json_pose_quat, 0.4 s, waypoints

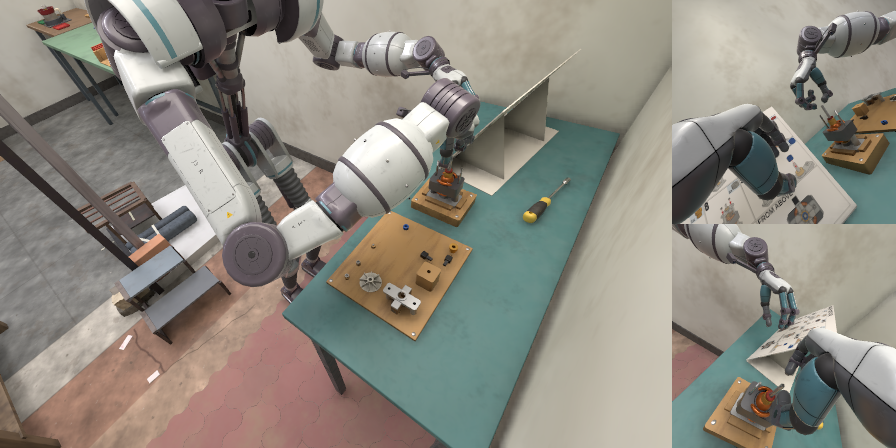R 574 190 981, 1 9 -100, 0 100 9, 17, tips 24 32 133, 25 84 136, 8 55 93. L 498 394 959, 53 -31 -79, -67 41 -61, 40, tips 21 -28 153, 30 -89 155, 6 -89 154. Base. Camera 802 -479 1524, -48 45 -76, 78 62 -12
{"right": {"position": [0.574, 0.190, 0.981], "rotation": [0.005, 0.000, 0.999, 0.045], "gripper": 0.017, "thumb": [0.024, 0.032, 0.133], "index": [0.025, 0.084, 0.136], "middle": [0.008, 0.055, 0.093]}, "left": {"position": [0.498, 0.394, 0.959], "rotation": [0.163, -0.463, 0.824, -0.281], "gripper": 0.040, "thumb": [0.021, -0.028, 0.153], "index": [0.030, -0.089, 0.155], "middle": [0.006, -0.089, 0.154]}, "base": [0.000, 0.000, 0.000]}

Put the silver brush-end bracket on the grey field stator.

{"right": {"position": [0.574, 0.190, 1.012], "thumb": [0.024, 0.032, 0.134]}, "left": {"position": [0.498, 0.394, 0.958], "gripper": 0.041, "thumb": [0.022, -0.027, 0.153], "index": [0.030, -0.088, 0.154], "middle": [0.005, -0.089, 0.154]}}
